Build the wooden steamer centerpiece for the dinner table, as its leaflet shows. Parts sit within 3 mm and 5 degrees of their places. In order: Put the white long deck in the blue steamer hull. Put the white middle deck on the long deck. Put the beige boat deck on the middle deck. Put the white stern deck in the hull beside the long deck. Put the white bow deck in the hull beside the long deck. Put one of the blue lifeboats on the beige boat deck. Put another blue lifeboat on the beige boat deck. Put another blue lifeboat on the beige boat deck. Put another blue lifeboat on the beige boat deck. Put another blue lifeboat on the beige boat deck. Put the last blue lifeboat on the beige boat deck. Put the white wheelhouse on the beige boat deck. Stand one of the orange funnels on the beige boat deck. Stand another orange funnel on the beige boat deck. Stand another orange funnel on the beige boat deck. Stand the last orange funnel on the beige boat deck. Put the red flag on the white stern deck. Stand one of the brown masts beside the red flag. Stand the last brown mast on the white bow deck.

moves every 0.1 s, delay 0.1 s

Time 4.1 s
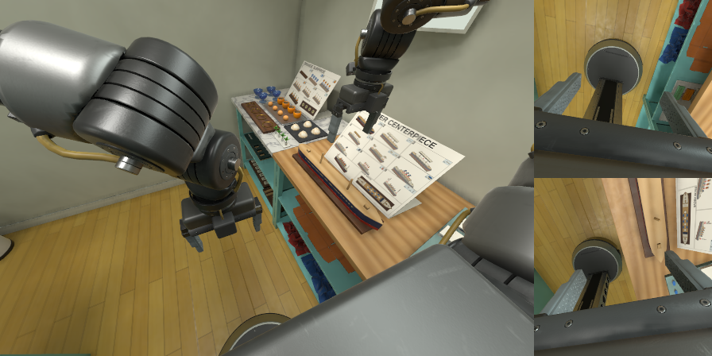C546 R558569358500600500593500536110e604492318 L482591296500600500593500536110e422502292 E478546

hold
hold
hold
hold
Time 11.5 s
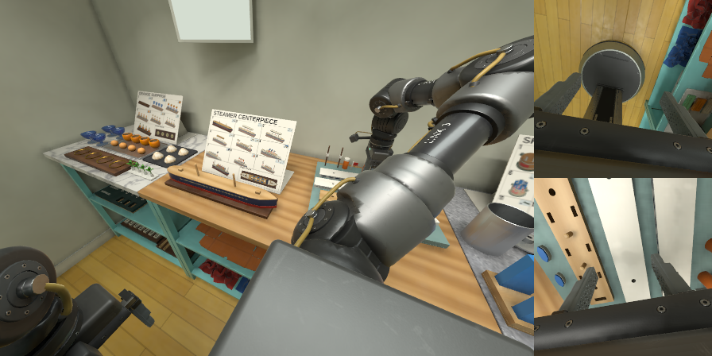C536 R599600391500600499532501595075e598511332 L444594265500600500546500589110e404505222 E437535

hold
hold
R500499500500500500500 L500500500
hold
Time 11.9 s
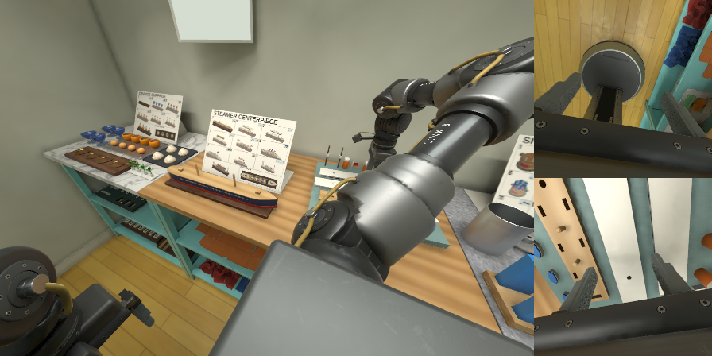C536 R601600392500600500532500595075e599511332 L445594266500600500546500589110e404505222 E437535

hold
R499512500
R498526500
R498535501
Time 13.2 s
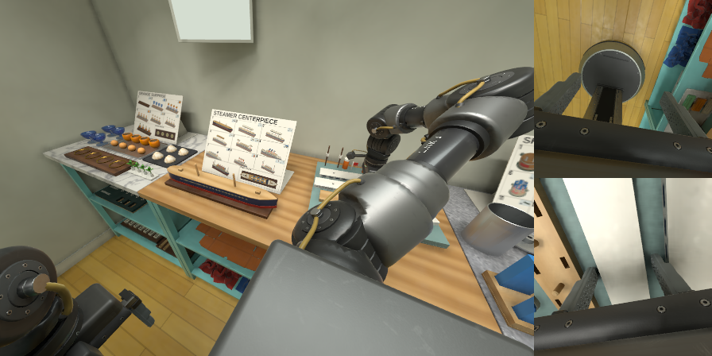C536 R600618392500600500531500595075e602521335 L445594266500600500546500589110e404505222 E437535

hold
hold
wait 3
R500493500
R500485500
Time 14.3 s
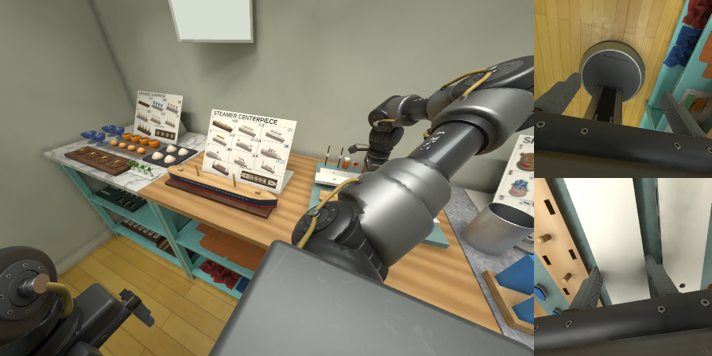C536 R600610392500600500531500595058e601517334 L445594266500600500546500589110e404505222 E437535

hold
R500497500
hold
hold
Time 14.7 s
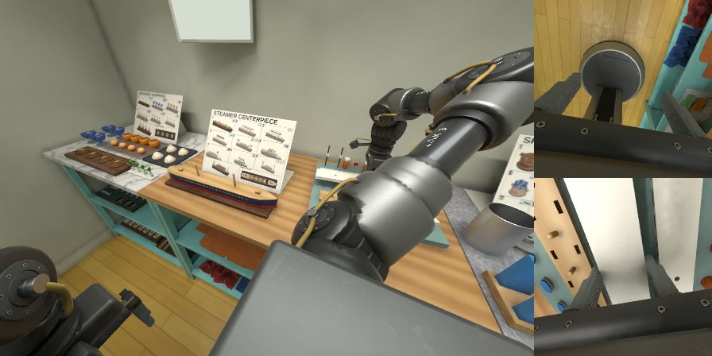C536 R600606392500600500531500595058e600515333 L445594266500600500546500589110e404505222 E437535

hold
R496487498
R491475496
R478468489500501500500
R463470483
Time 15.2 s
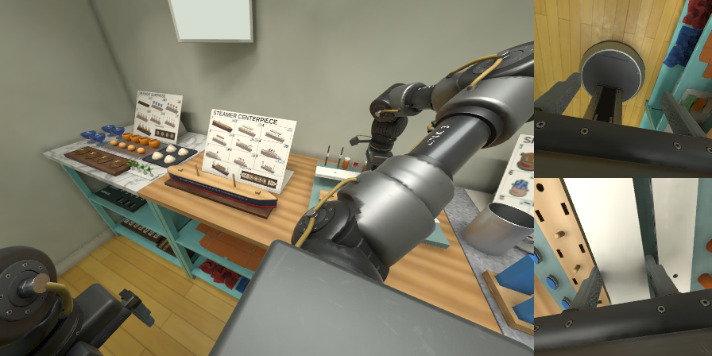C536 R599602391500600500532500595058e599512331 L444594265500600500546500589110e404505222 E437535

R454476480
R450484479499501501500
R449491478499501501500
R448494478
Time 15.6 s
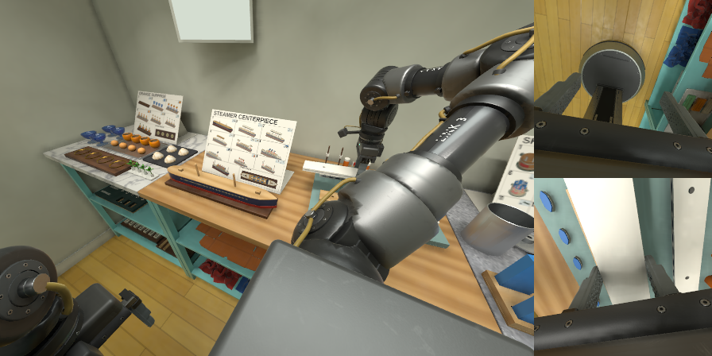C536 R582592384501600500533500594058e598505326 L445594266500600500546500589110e404505223 E437535

R446496480500501501500
R444497483
R443497489499501501500
R444497495499501501500
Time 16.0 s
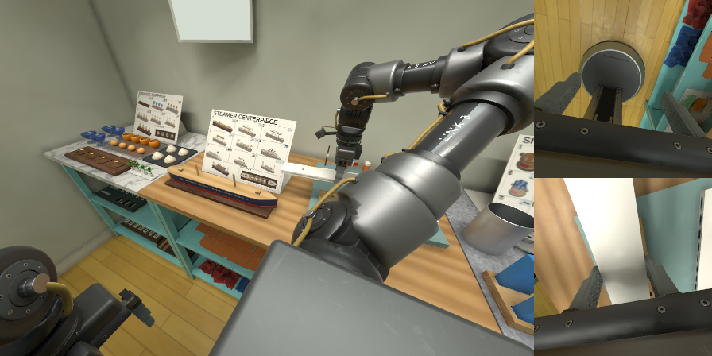C536 R560590377501600501534499594058e595504328 L445594266500600500546500589110e404505223 E437535

R443497501
R442497506500501501500
R443497512500501501500
R445498516500501501500
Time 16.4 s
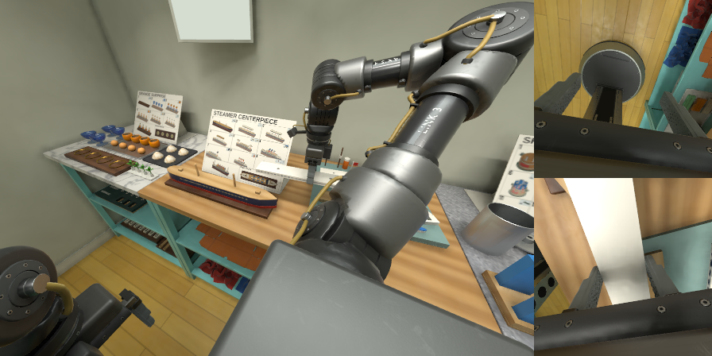C536 R537589376501600500536500593058e585502341 L445594266500600500546500589110e404505222 E437535

R447498521500501501500
R448497524500501501500
R449497526500501501500
R450497528
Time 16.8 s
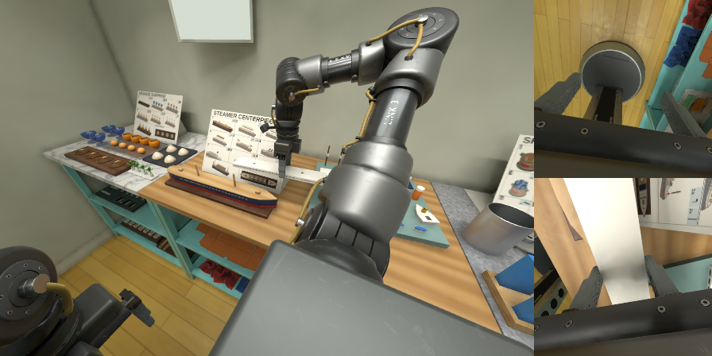C536 R515588385501600500537500593058e567501355 L445594266500600500546500589110e404505222 E437535

R451497530501501501500
R452497532
R452497532501501501500
R453496531
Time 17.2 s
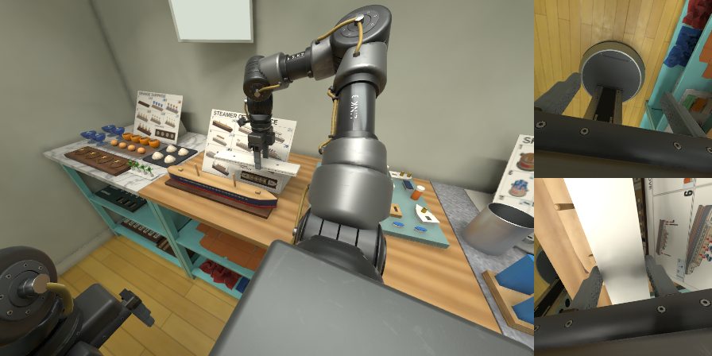C536 R495587397501600500539500592058e545499363 L445594266500600500546500589110e404505222 E437535

R454496530501501501500
R458497527
R469497520501501501500
R480497514
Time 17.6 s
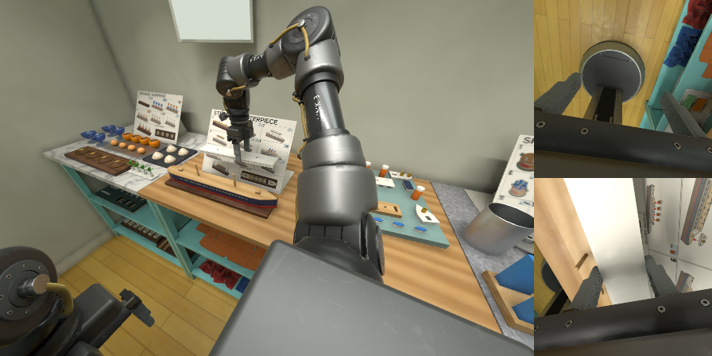C536 R477586409501600499540500592058e523500366 L445594266500600500546500589110e404505222 E437535

R491498508
hold
hold
hold
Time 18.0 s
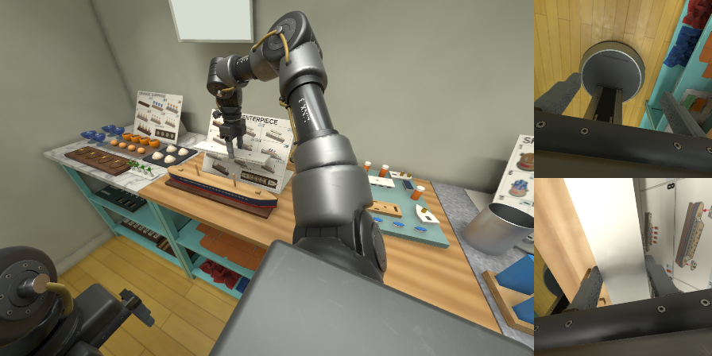C536 R472586413500600500540500592058e516501366 L445594266500600500546500589110e404505222 E437535

R493500492
R486501483
R480503475500500500500
R477504471
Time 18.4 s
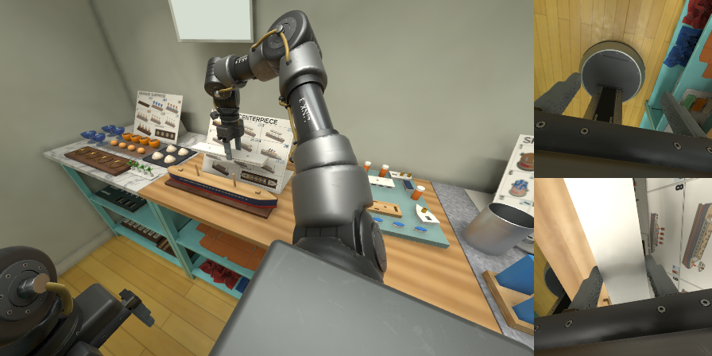C536 R469586409500600500540500591058e515501366 L445594265500600500546500589110e404505222 E437535

R477505470e494503501
R479506473
R485508481
R491508488
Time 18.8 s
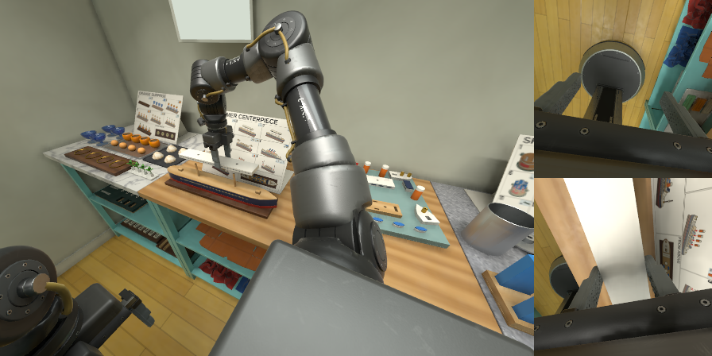C536 R460588398500600500541500591058e513501366 L445594266500600500546500589110e404505222 E437535

R496505495
R499501498
hold
hold
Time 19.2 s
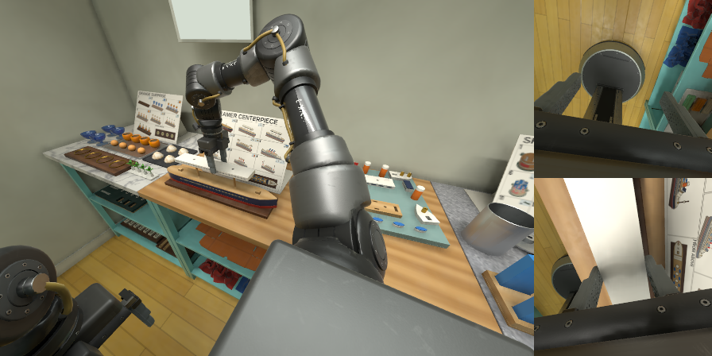C536 R457591395500600500540500591058e512502366 L445594266500600500546500589110e404505222 E437535

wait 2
R500501500
R501503499500501500500
R501504499
R500504499
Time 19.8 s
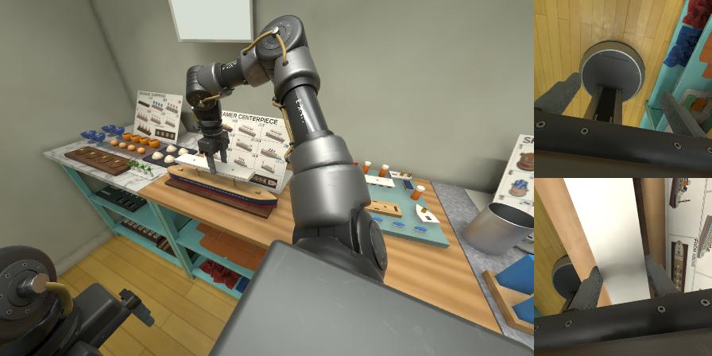C536 R457592395500600500541500591058e512503366 L445594266500600500546500589110e404505222 E437535

R500504500
R500505500
R500505500
R500505500
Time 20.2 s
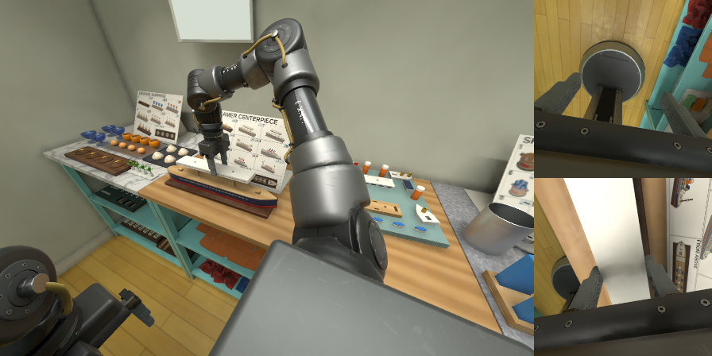C536 R457594395500600500541500591058e512504367 L445594266500600500546500589110e404505222 E437535

R500504499
R500505499
R500505500
R500505500
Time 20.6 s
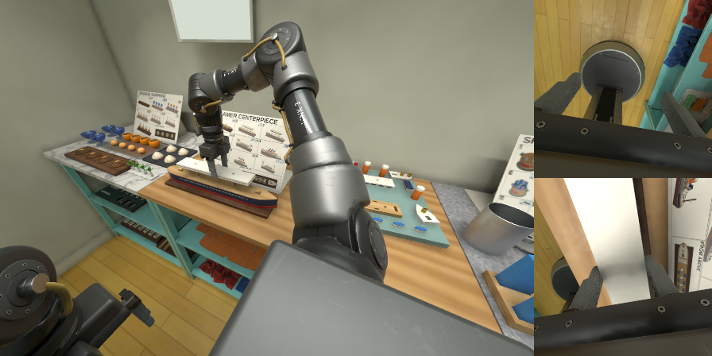C536 R457596395500600500541500591058e512505368 L445594266500600500546500589110e404505222 E437535

R500504500
R500504499
R500505499
R500505499
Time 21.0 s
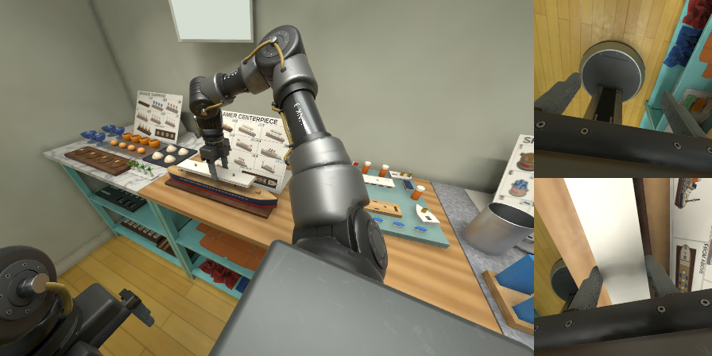C536 R457598395500600500541500591058e511506369 L445594266500600500546500589110e404505222 E437535

R500505500
R500505500
R500505500
R500504500
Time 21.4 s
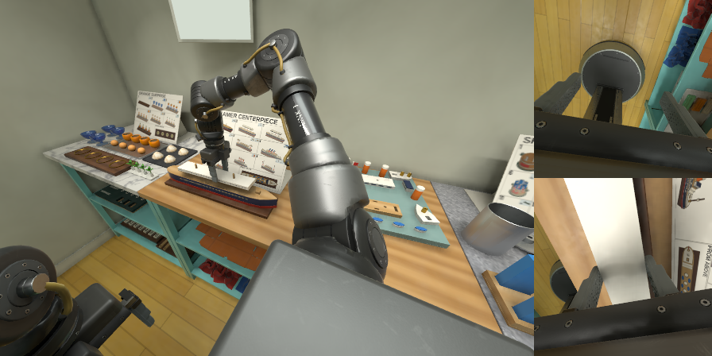C536 R457601395500600500541500591058e511507369 L445594266500600500546500589110e404505222 E437535

R500504500
R500505499
R500505499
R500505500
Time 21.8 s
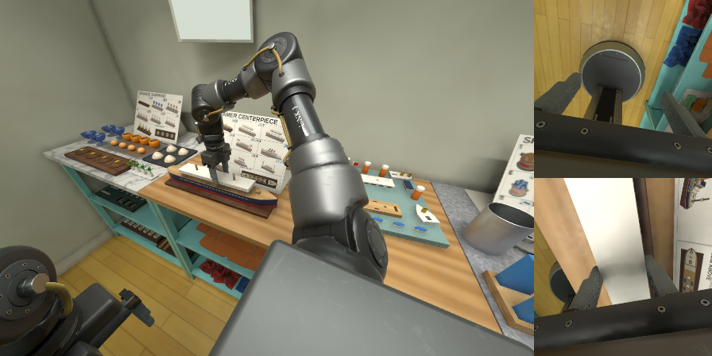C536 R457603395500600500541500591058e511509370 L445594266500600500546500589110e404505222 E437535

R500504500
R500505500
R500505499
R500505499
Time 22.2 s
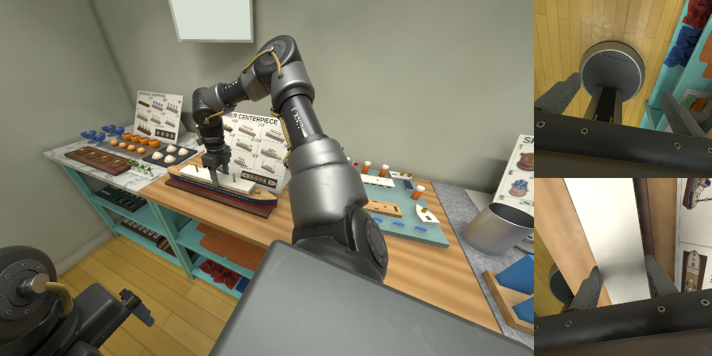C536 R457606395500600500541500591058e511510371 L445594266500600500546500589110e404505222 E437535

R500503499
R500502500
hold
hold
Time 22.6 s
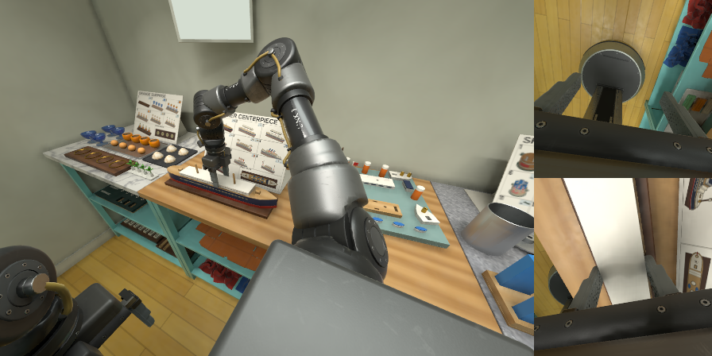C536 R457607395499600500541500591058e511511371 L445594266500600500546500589110e404505222 E437535

hold
R500501499499500499512
hold
hold
R500500500500500500500
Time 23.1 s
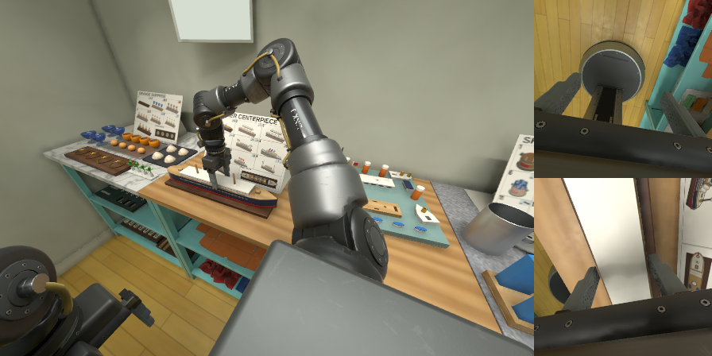C536 R457607395500600500541500591070e510511372 L445594266500600500546500589110e404505222 E437535

R501495500
R501488500
R504479498500500500505
R511472496
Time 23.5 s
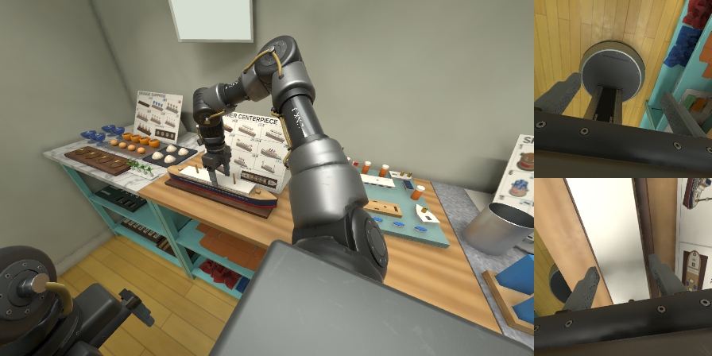C536 R457604395500600500541500591070e511510371 L445594266500600500546500589110e404505222 E437535

R525472493500499500500
R540479489
R550489487500499500500
R554497486
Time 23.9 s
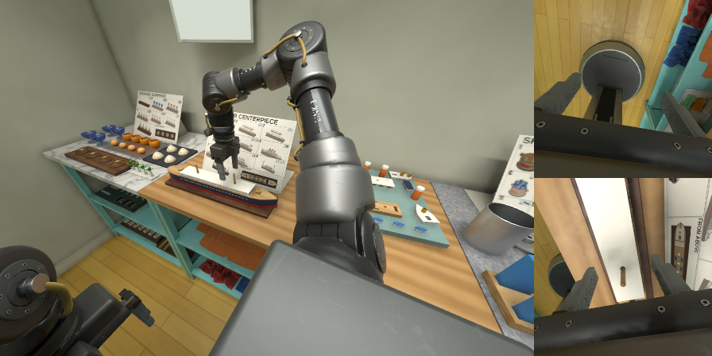C536 R469595392499600500540500592075e523504369 L445594266500600500546500589110e404505223 E437535

R555502487500499499500
R554504488
R555505490500499499500e552506491
R555505494e549502486
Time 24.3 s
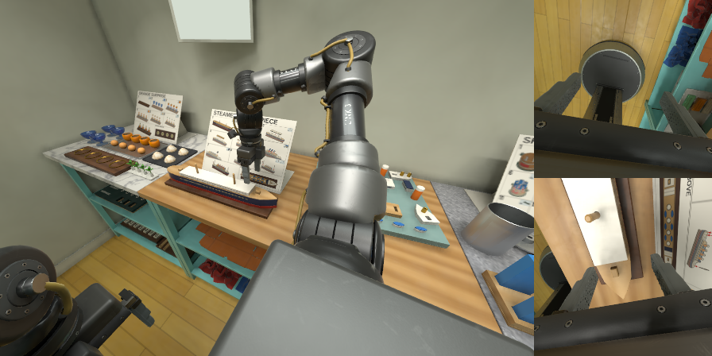C536 R492595386499600500539500592075e546508369 L445594266500600500546500589110e404505222 E437535

R556505497500499499500e545497480
R556506500499498499500e543498479
R556505504e540500478
R556505507500499499500e537502478
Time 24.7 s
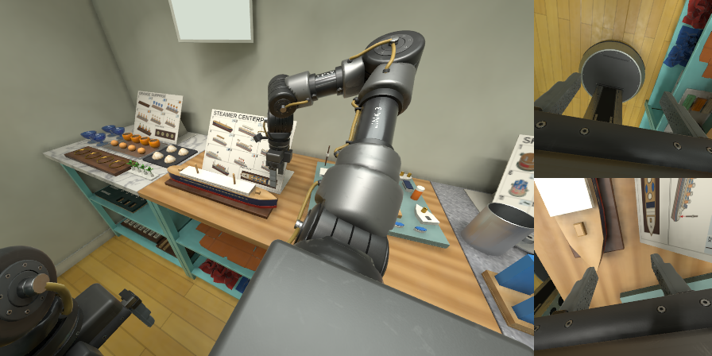C536 R514598385499600500537501593075e566508361 L445594266500600500546500589110e404505222 E437535

R557505510e533500477
R556505512500499499500
R555504514
R554505515
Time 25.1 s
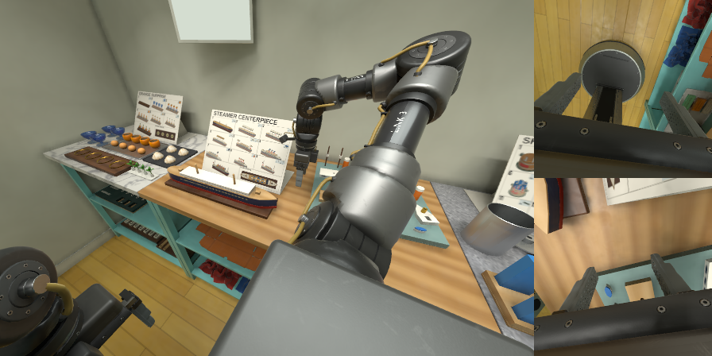C536 R537600390499600499536501593075e580509352 L445595266500600500546500589110e404505223 E437535

R554505516501499499500
R553505517
R553504518501499500500
R553504518500499500500
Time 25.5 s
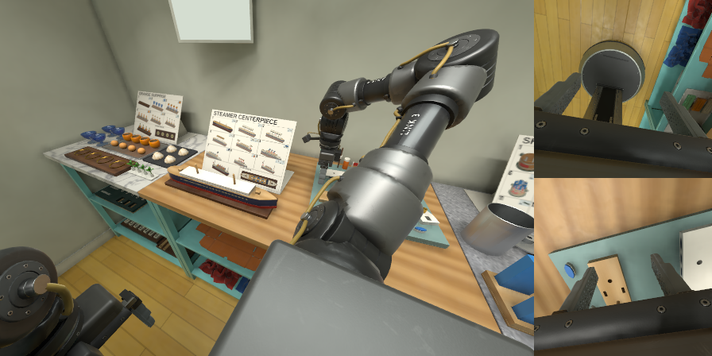C536 R559602396500600500534501594075e587509346 L445595266500600500546500589110e404505223 E437535

R553504518500499499500
R553504518
R553505519501499499500
R553505518
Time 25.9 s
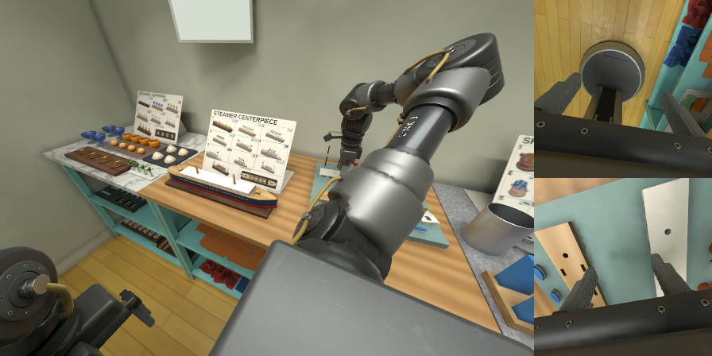C536 R581604403499600499533501594075e589511345 L445595266500600500546500589110e404505222 E437535

R551505518501499499500
R548504517500499499500
R540503514
R528502510
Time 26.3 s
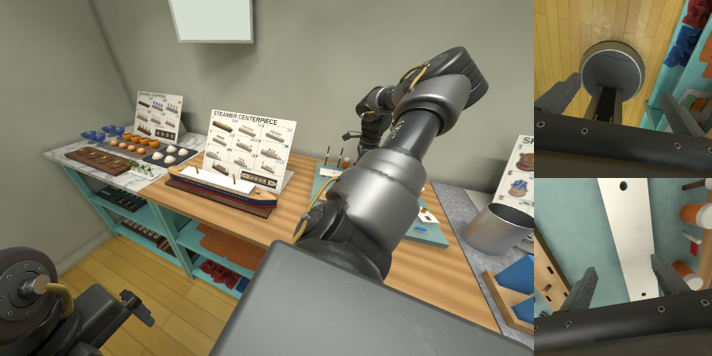C536 R601606410500600499532501595075e588515349 L445594266500600500546500589110e404505223 E437535

R516501506501499500500
hold
R501500500
hold
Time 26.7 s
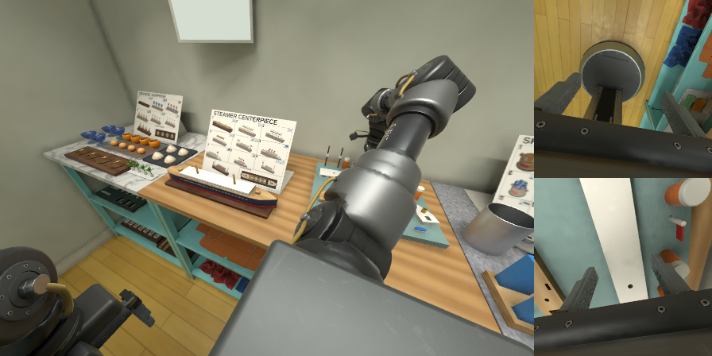C536 R607607412499600500531500595075e587518353 L445594266500600500546500589110e404505223 E437535

hold
R500508500
R500517500500501499500
R499523500
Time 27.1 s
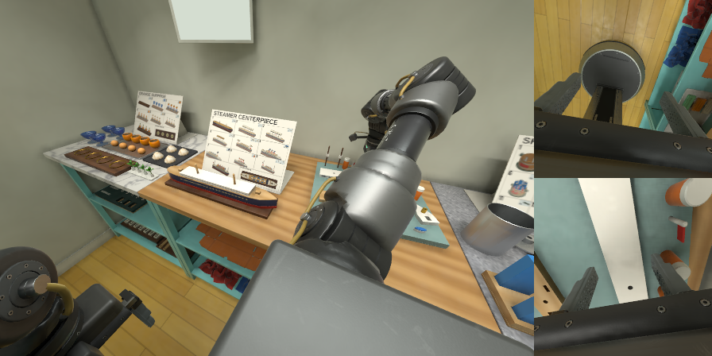C536 R608609412500600500531500595075e587519353 L445595266500600500546500589110e404505223 E437535

R500522501
R500517500
R500511499
hold
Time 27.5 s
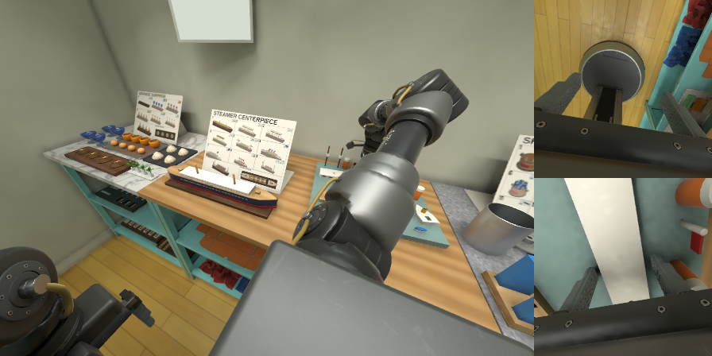C536 R607617412500600500532500595075e589524354 L445595265500600500546500589110e404505222 E437535

R500501500
R500500500
R500500500500501500472
hold
hold
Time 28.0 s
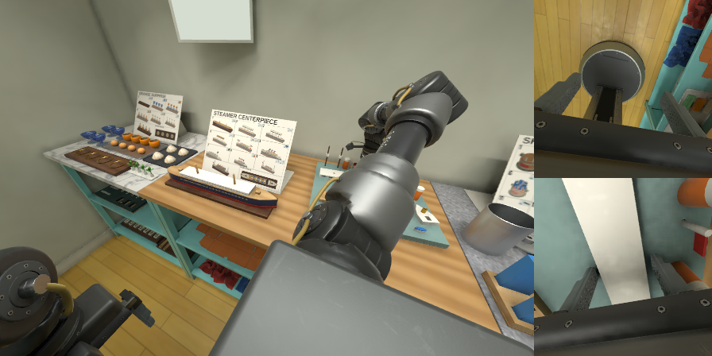C536 R607618412501600500532500595074e589525354 L445595266500600500546500589110e404505222 E437535

hold
hold
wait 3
R498487499
R496473496
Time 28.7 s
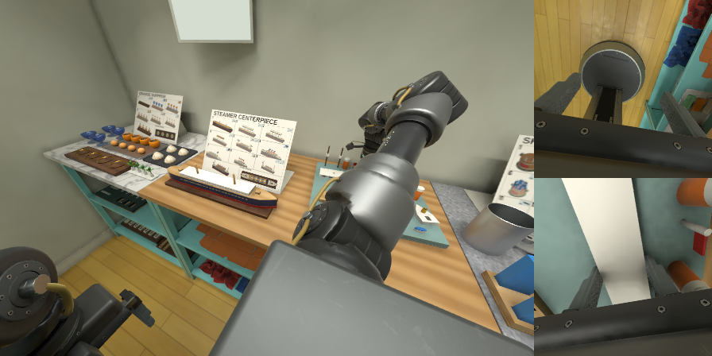C536 R607618412500600500532500595058e589525354 L445595266500600500546500589110e404505223 E437535

R487461489
R477458481
R467463474
R462471470500501501500
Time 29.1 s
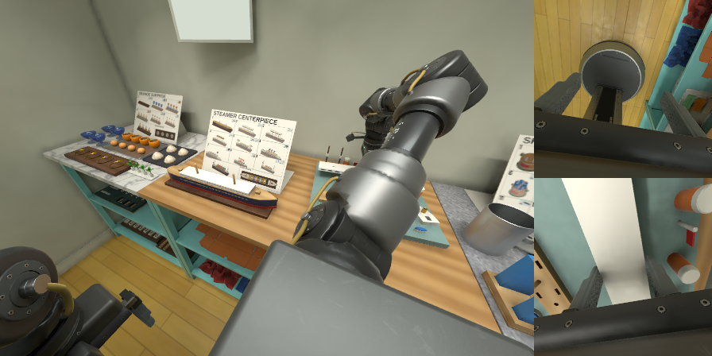C536 R602605408501600500532500595058e588514348 L445595266500600500546500589110e404505222 E437535

R458481468
R456486466
R455490465499501501500
R454492465e503489480
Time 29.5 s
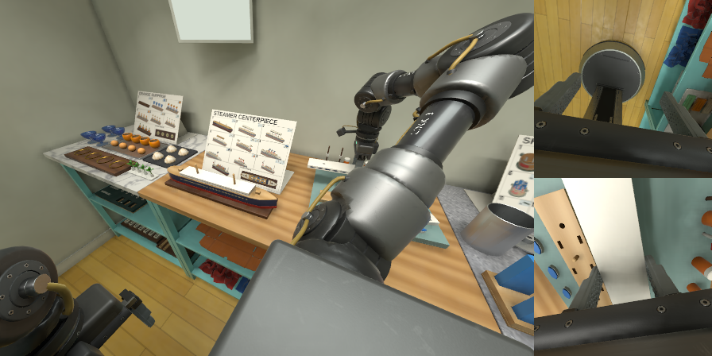C536 R586596396501600501533499594058e591505336 L445594266500600500546500589110e404505223 E437535

R454494465e503492484
R453494466500501501500e508503490
R452494469e507506497
R451494472499501501500
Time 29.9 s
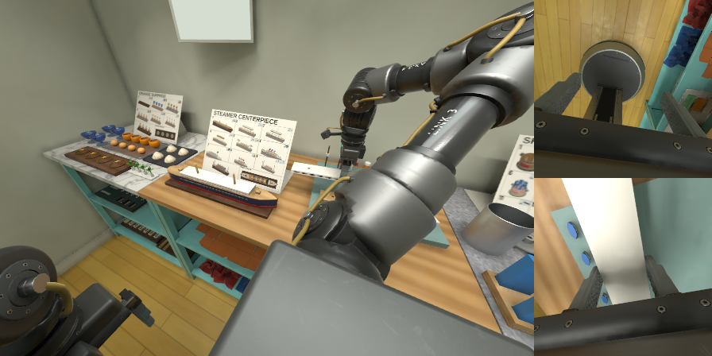C536 R567593382501600501535499594058e594502329 L445594266500600500546500589110e404505223 E437535

R449494476
R446494479499501501500
R444493484
R443493489500501501500
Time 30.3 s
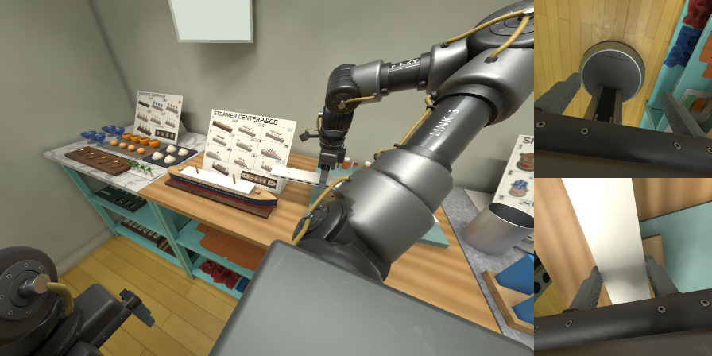C536 R547590372501600500536499593058e590501332 L445594266500600500546500589110e404505222 E437535

R443494496
R442494500499501501500
R443494506
R443493510500501501500
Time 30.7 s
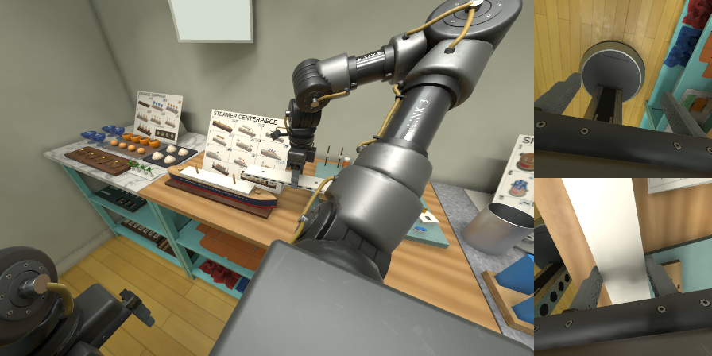C536 R524588370501600500537499593058e577498344 L445594266500600500546500589110e404505222 E437535

R444493514
R445494518500501502500e450491517
R446494521
R447494522500501501500
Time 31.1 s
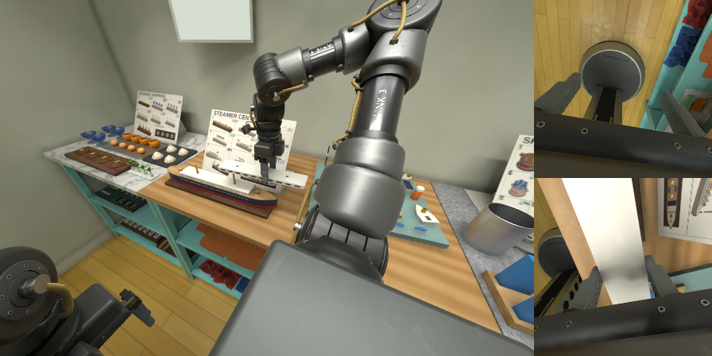C536 R501585375501600500538499592058e556494354 L445594266500600500546500589110e404505222 E437535

R447494523500501501500e450502516
R447495523e452507516
R447498524500501501500e452512515
R448502524501502501500e451515514
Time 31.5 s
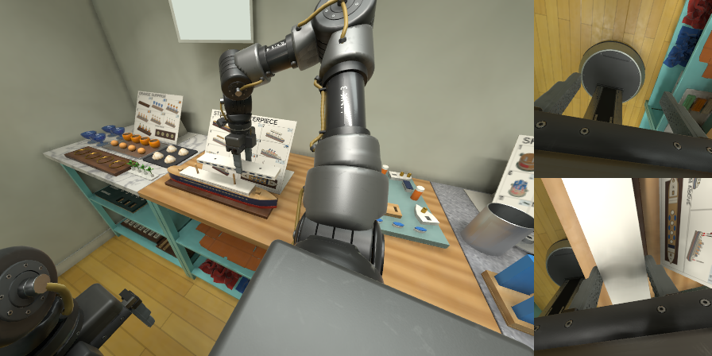C536 R480583385501600499539500592058e535493360 L445594266500600500546500589110e404505223 E437535

R452508521e454518513
R459514518
R473517513
R487515507
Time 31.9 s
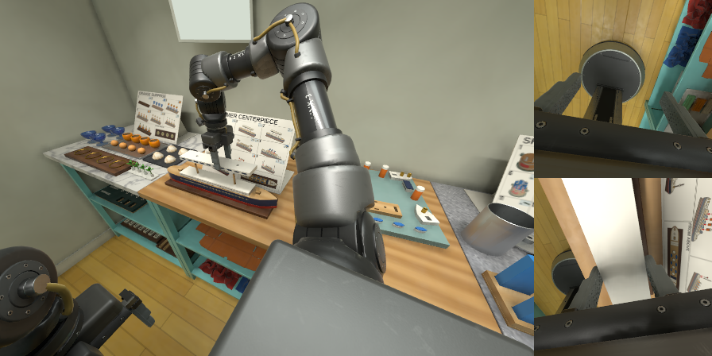C536 R461586393501600500541500591058e515499364 L445594266500600500546500589110e404505222 E437535

R496509503
hold
hold
hold
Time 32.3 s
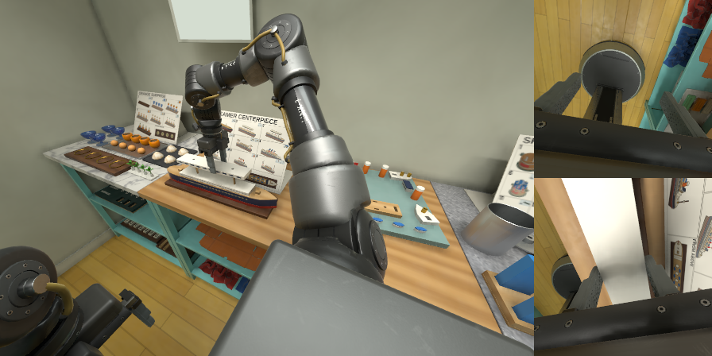C536 R457591395500600500541500591058e511502366 L445594266500600500546500589110e404505222 E437535

hold
R500501499
R501503499500501501500
R501504499
R500504500500501500500
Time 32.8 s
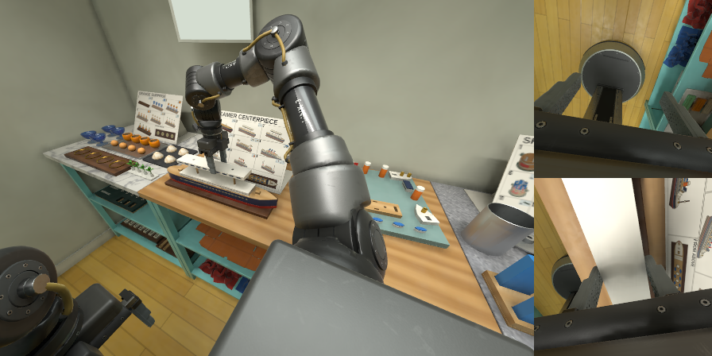C536 R457592395500600500541500591058e512503366 L445594266500600500546500589110e404505222 E437535

R500504500
R499504499
R500504499
R500504499
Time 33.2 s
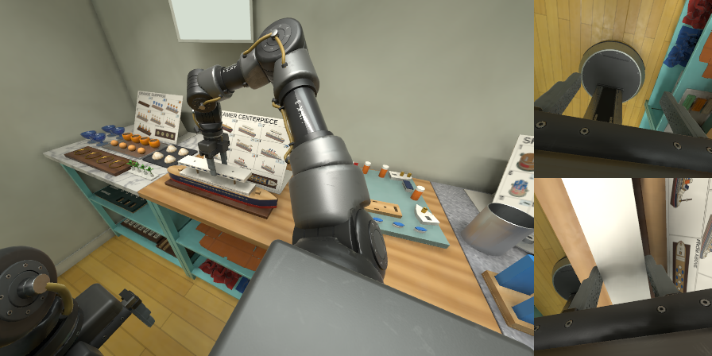C536 R457594395500600500542500591058e512504367 L445594266500600500546500589110e404505222 E437535

R500505499
R500505499
R500505500
R500505500
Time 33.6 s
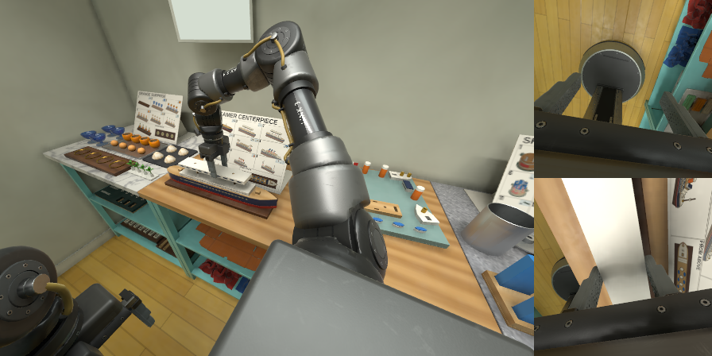C536 R457596395500600500542500591058e511505368 L445594266500600500546500589110e404505222 E437535

R500505500
R500505499
R500505499
R500505499
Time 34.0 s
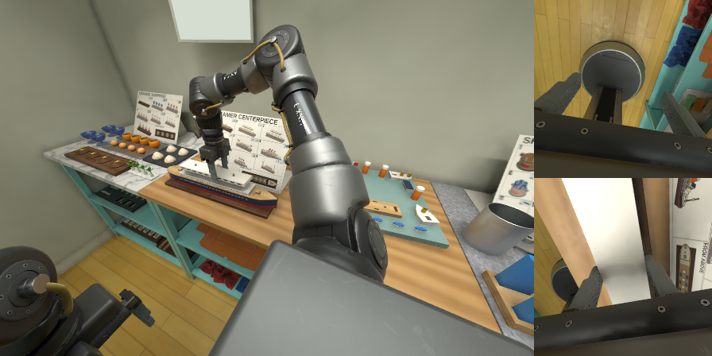C536 R457598395500600500542500591058e511506369 L445594266500600500546500589110e404505222 E437535

R500504500
R500504500
R500505500
R500506499
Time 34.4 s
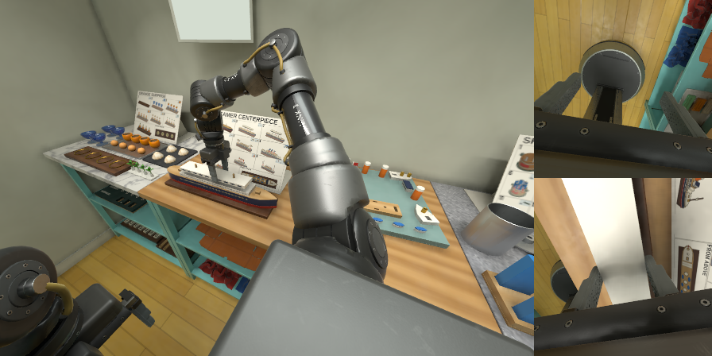C536 R457601395500600500542500591058e511507369 L445594266500600500546500589110e404505222 E437535

R500505499
R500504499
R500504500
R500504500
